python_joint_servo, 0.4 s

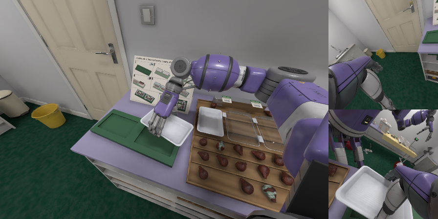R joints 99 68 -73 106 118 -80 -74, 409 -226 923, 0 0 -100, -32 95 0, 96, tips 15 -21 118, 21 108 123, 4 109 123, -13 114 117. L joints 18 70 62 115 83 -107 8, 349 470 1114, 0 0 -100, -100 0 0, 96, tips 15 12 123, 21 -106 124, 4 -106 125, -13 -107 122. Torso joints 398. Base. Head -34 42. Camera 166 -47 1283, 61 -42 -68, -56 -83 0
right.servo_j([1.722, 1.183, -1.266, 1.853, 2.056, -1.392, -1.297])
right.gripper.move(0.096)
right.move_thumb(0.015, -0.021, 0.118)
right.move_index(0.021, 0.108, 0.123)
right.move_middle(0.004, 0.109, 0.123)
right.move_ring(-0.013, 0.114, 0.117)
left.servo_j([0.310, 1.228, 1.088, 2.011, 1.453, -1.860, 0.139])
left.gripper.move(0.096)
left.move_thumb(0.015, 0.012, 0.123)
left.move_index(0.021, -0.106, 0.124)
left.move_middle(0.004, -0.106, 0.125)
left.move_ring(-0.013, -0.107, 0.122)
torso.move(0.398)
base.move(0.000, 0.000, 0.000)
head.move(-0.600, 0.741)

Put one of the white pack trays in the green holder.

right.servo_j([1.675, 0.953, -1.306, 1.657, 1.977, -1.464, -1.499])
right.move_thumb(0.014, -0.019, 0.118)
right.move_index(0.020, 0.102, 0.125)
right.move_middle(0.004, 0.107, 0.124)
left.servo_j([0.310, 1.227, 1.089, 2.012, 1.453, -1.861, 0.139])
head.move(-0.598, 0.741)
